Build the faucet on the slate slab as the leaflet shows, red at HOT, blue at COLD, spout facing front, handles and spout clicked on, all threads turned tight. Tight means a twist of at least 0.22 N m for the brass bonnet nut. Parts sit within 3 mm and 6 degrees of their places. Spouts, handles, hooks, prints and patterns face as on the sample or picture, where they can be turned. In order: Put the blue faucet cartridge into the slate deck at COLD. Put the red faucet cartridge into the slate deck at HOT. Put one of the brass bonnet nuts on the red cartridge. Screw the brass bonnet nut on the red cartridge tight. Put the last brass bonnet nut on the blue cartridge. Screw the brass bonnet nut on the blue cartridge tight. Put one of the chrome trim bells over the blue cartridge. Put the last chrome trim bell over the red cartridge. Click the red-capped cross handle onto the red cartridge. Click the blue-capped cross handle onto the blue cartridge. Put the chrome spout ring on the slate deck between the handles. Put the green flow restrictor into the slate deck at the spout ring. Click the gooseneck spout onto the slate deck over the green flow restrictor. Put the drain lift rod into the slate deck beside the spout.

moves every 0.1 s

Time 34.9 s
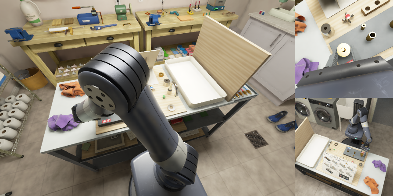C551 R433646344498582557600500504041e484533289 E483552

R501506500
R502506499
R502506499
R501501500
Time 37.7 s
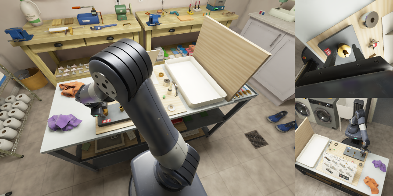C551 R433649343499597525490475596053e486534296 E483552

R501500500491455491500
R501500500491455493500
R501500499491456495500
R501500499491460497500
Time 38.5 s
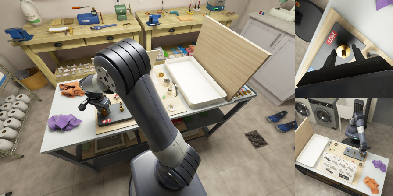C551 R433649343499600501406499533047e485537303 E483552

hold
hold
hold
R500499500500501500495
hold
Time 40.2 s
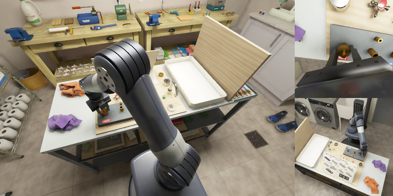C551 R433649343500600500580500559040e485537303 E483552

R500499500501560500500
R500499500501561500500
R500499500501560500500
R500499500500559500500
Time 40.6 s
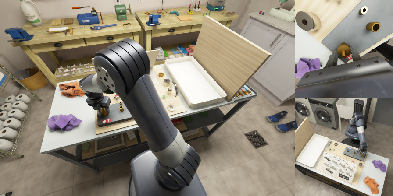C551 R433649343500600500597500476040e485537303 E483552

R500499500500559500500
R500499500500560500500
R500499500500560500500
R500499500500560500500
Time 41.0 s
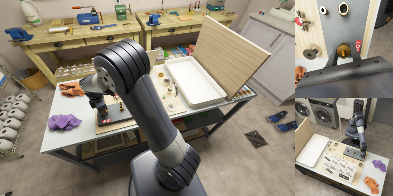C551 R433649343500600500544500410040e485537303 E483552

R500499500500560500500
R500499500500560500500
R500499500500555500500
R500499500500535500500
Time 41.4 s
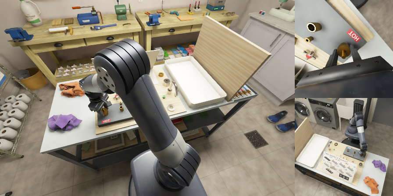C551 R433650343500600500472500404040e485537303 E483552

R500499500500514500500
hold
hold
R500499500501492500510
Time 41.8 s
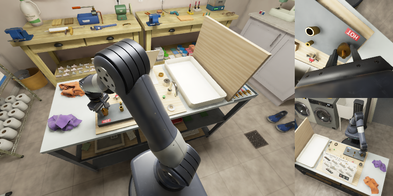C551 R433650343500600500462500408040e485537303 E483552

R500499500501481500509
R500499500500464500500
R501499500500450500500
R501499500500444501500
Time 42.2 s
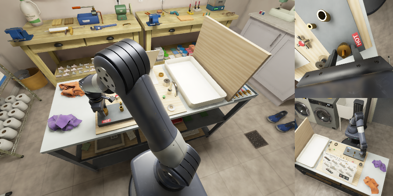C551 R433649343500600501519501402049e485537303 E483552

R501500500500443500500
R501500500500443500500
R501499499500444500500
R501499499500443500500
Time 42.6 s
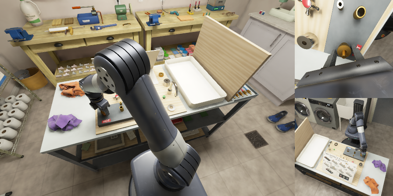C551 R433649343500600501586501449049e485537303 E483552

R501499500500443500500
R501499500500443500500
R501499500500444500500
R501499499500443500500
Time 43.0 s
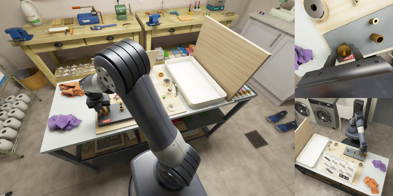C551 R433649343499600501595500531049e485537303 E483552

R501500499500443500500
R502500500500444500500
R502499500500444500500
R501499500500443500500
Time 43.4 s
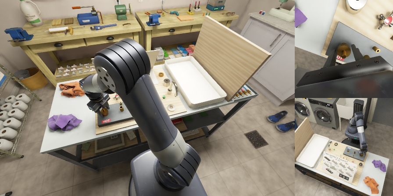C551 R433649343499600501540500592049e485537303 E483552

R501499500500443500500
R501499500500443500500
R501499499500443500500
R501499499500443500500
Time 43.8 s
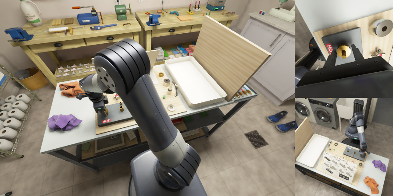C551 R433649343499600500458500591049e485537303 E483552

R501500500500443500500
R501500500500444500500
R501499500500443500500
R501499500501443500500
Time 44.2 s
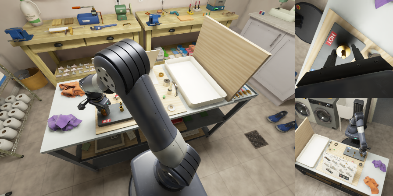C551 R433649343500600500404500528049e485537303 E483552

R501499500501446500500
R501499499500460500500
R501499499500476500487
R502499500500489500500
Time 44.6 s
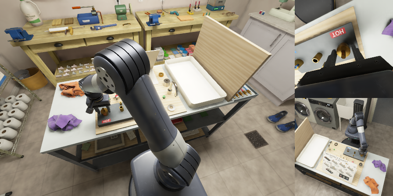C551 R433649343500600501402500479049e485537303 E483552

hold
hold
hold
hold
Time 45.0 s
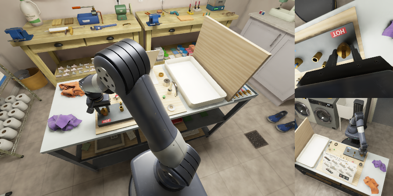C551 R433649343500600501403500476041e485537303 E483552

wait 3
R501500499500500501495
hold
hold
R501500499500525500500
R501500499500550500500
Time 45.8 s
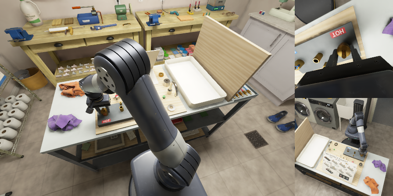C551 R433649343500600501400500491040e485537303 E483552

R500500499500559501500
R500500499500559501500
R500500499500560501500
R500500500500561501500
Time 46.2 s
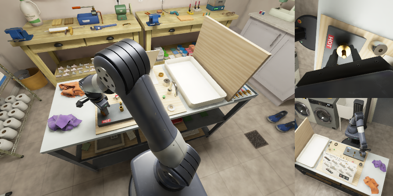C551 R433649343500600501429499570040e485537303 E483552

R500500500500561501500
R500500500500560501500
R500500500500561501500
R500500500500561501500
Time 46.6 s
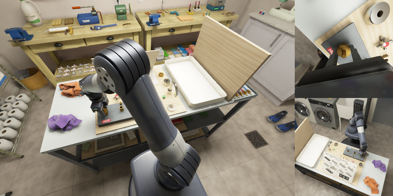C551 R433650343500600500499500600040e485537303 E483552

R500500500501560501500
R500500500501560500500
R500500500500560500500
R500500500500561501500
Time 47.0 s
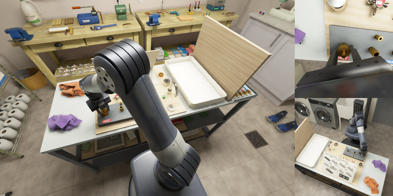C551 R433650343500600500577500563040e485537303 E483552

R500500500500560501500
R500500500500560500500
R500500500500560500500
R500500500501560501500
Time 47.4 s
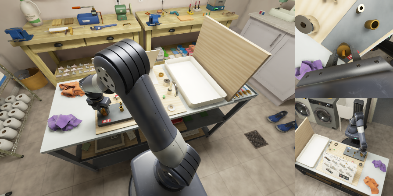C551 R433650343500600500595500468040e485537303 E483552

R500500500501560501500
R501500500500560501500
R501500500500559501500
R501500500500560500500
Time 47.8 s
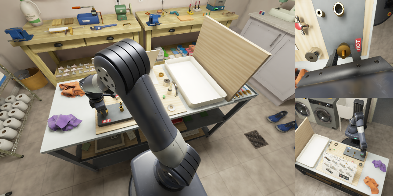C551 R433650343499600500536501407040e485537303 E483552

R501500500500561500500
R501499500500556500500
R501499500500535500500
hold
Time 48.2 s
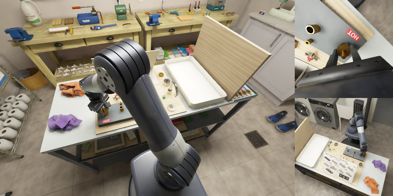C551 R433650343500600500463500407040e485537303 E483552

hold
hold
R501499500500492500510
R501499500500480500509
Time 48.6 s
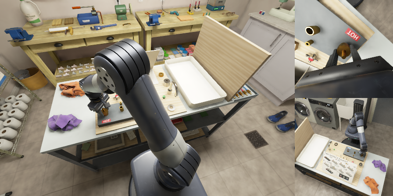C551 R433650343500600500462500407040e485537303 E483552

R501499500500464500500
R501500499500451500500
R501500499500445500500
R501500500500444500500
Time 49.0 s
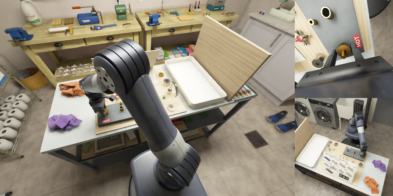C551 R433650343500600500530500405049e485537303 E483552

R501499500500444501500
R501499500500443501500
R501499500500444500500
R501499500500444500500
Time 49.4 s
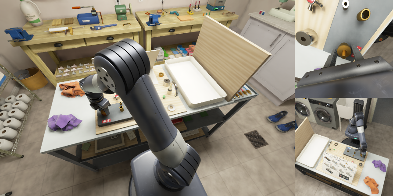C551 R433650343499600501591501458049e485537303 E483552

R501499499500443500500
R502499499500443500500
R501500500500443500500
R501500500500444500500
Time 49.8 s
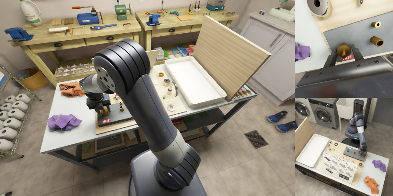C551 R433650343499600500595500530049e485537303 E483552

R501499500500444500500
R501499499500443500500
R501499500500443500500
R501499500500443500500
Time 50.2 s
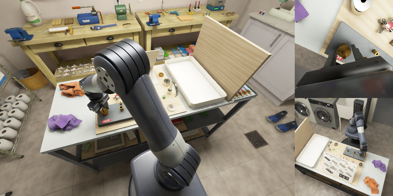C551 R433650343499600500541500591049e485537303 E483552

R502499500500444500500
R502500499500443500500
R501500499500444500500
R501499500500443500500
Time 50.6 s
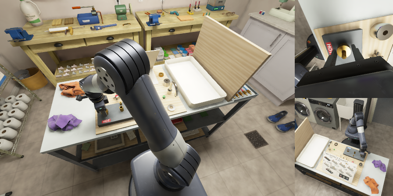C551 R433650343500600500450500586049e485537303 E483552

R501499500500444500500
R501499500500446500500
R501499500500460501500
R501499500500476501488
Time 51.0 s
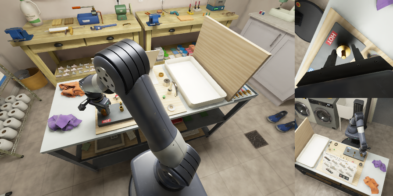C551 R433650343500600500405500530049e485537303 E483552

R501499499500490500500
R501500499501497500500
hold
R500499500500500500500
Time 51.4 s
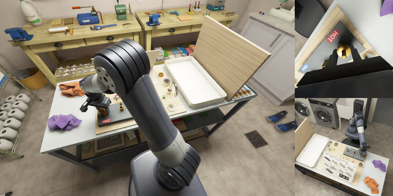C551 R433650343500600501402500520041e485537303 E483552

R500499500500500500495
hold
hold
R500500500500525500500
R500500500500550501500
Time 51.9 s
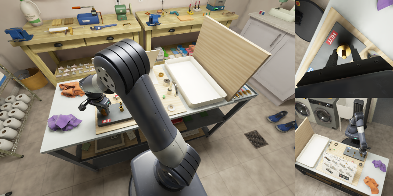C551 R433650343500600501410500543041e485537303 E483552

R500500500500560501500
R500500500500561500500
R500500500500561500500
R500500500500560501500
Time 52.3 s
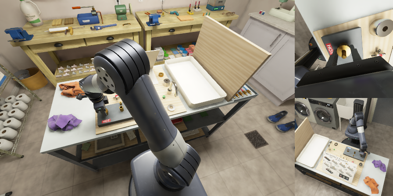C551 R433650343500600500477500597041e485537303 E483552

R500500500500560501500
R500500500500561500500
R500500500500560500500
R500500500501560501500
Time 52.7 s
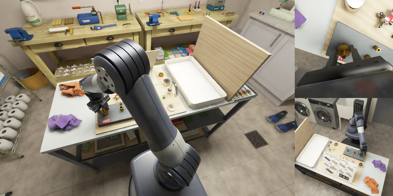C551 R433650343500600500561500579041e485537303 E483552

R500500500501560501500
R500500500500561500500
R500500500500561500500
R500500500500560500500
